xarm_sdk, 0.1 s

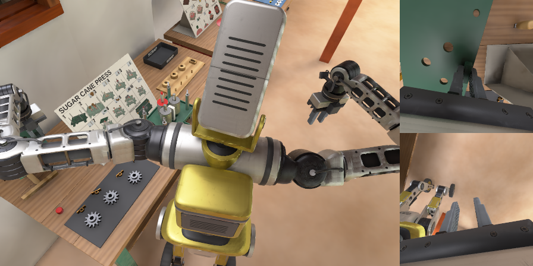R 331 -319 308, 0 0 -100, 43 -90 1, 30. L 133 669 192, 1 0 -100, 83 -55 1, 13. Base. Camera -333 17 975, 61 7 -79, 17 -98 5
right.set_servo_cartesian([330.7, -319.1, 307.8, 179.7, -0.2, 25.8])
right.set_gripper_position(230)
left.set_servo_cartesian([133.0, 668.8, 192.3, 179.5, -0.3, 56.3])
left.set_gripper_position(98)
base.move(0.0, 0.0, 0.0)

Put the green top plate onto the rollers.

right.set_servo_cartesian([330.6, -319.7, 307.3, 179.8, -0.2, 25.8])
left.set_servo_cartesian([145.5, 649.4, 241.3, 179.5, -0.3, 52.8])
left.set_gripper_position(0)
base.move(0.0, -0.1, 0.0)
